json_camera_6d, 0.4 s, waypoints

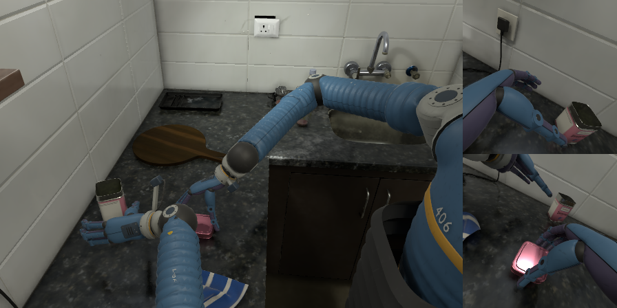R -91 201 1016, -11 96 26, -98 -15 16, 82, tips 15 -10 143, 23 86 142, 6 87 142, -11 86 137. L -314 159 921, -51 -7 85, 82 -33 47, 116, tips 15 27 139, 23 -111 142, 6 -111 142, -11 -112 137. Camera 778, 0 -82 -57
{"right": {"position": [-0.091, 0.201, 1.016], "rotation": [-0.189, 0.233, -0.954, -0.976, -0.153, 0.156], "gripper": 0.082, "thumb": [0.015, -0.010, 0.143], "index": [0.023, 0.086, 0.142], "middle": [0.006, 0.087, 0.142], "ring": [-0.011, 0.086, 0.137]}, "left": {"position": [-0.314, 0.159, 0.921], "rotation": [-0.245, -0.942, -0.228, 0.821, -0.327, 0.467], "gripper": 0.116, "thumb": [0.015, 0.027, 0.139], "index": [0.023, -0.111, 0.142], "middle": [0.006, -0.111, 0.142], "ring": [-0.011, -0.112, 0.137]}}

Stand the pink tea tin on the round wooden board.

{"right": {"position": [-0.098, 0.066, 1.071], "rotation": [-0.216, 0.228, -0.949, -0.969, -0.169, 0.180], "gripper": 0.067, "thumb": [0.015, -0.004, 0.145], "index": [0.022, 0.081, 0.142], "middle": [0.006, 0.085, 0.142], "ring": [-0.011, 0.085, 0.137]}, "left": {"position": [-0.314, 0.159, 0.922], "rotation": [-0.245, -0.942, -0.228, 0.821, -0.327, 0.467], "gripper": 0.116, "thumb": [0.015, 0.027, 0.139], "index": [0.023, -0.111, 0.142], "middle": [0.006, -0.111, 0.142], "ring": [-0.011, -0.111, 0.137]}}
